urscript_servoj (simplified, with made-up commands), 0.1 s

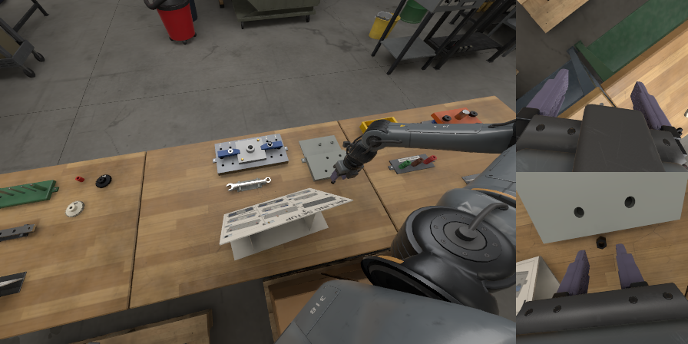R joints 66 103 -104 115 -54 -10 -52, 218 -542 65, 0 0 -100, -50 -87 0, 40. L joints -14 -3 32 132 16 -99 62, 314 474 120, 27 22 -94, 91 28 32, 94. Torso joints 464. Base. Head -41 63. Camera 207 -42 777, 34 -30 -89, -66 -75 0
right: servoj([1.1560, 1.8026, -1.8065, 2.0069, -0.9470, -0.1689, -0.9128])
right: rq_move(145)
left: servoj([-0.2443, -0.0478, 0.5648, 2.3004, 0.2727, -1.7253, 1.0837])
left: rq_move(0)
set_torso([0.464])
set_base([0.000, 0.000, 0.0000])
set_head([-0.7222, 1.0994])

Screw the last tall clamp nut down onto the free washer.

right: servoj([1.1443, 1.7790, -1.8246, 1.9862, -0.9162, -0.1734, -0.8969])
left: servoj([-0.2433, -0.0468, 0.5650, 2.2999, 0.2727, -1.7258, 1.0837])
set_base([0.000, 0.000, 0.0002])
set_head([-0.7198, 1.0995])
